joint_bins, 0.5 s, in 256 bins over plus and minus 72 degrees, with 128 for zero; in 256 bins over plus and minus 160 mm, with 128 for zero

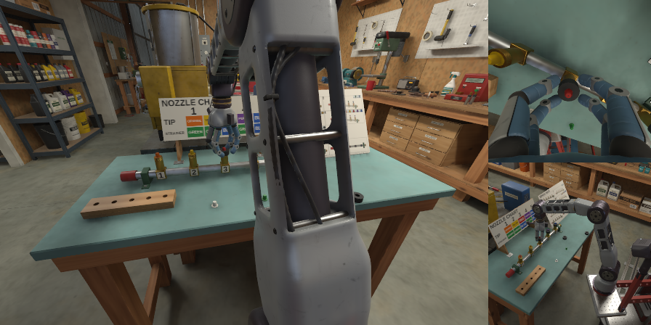R joints 31 18 92 0 71 66, 781 -274 98, 0 0 -100, -11 -99 0, 27, tips 18 -22 146, 18 21 147, -18 22 147, -18 -22 147. Torso joints 225. Base. Head -47 27. Camera 312 123 366, 61 -65 -46, -73 -68 0

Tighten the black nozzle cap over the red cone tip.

128 128 128 129 128 25 55 128 128 128 128 128 128 128 128 128 128 128 128 128 128 128 128 128 128
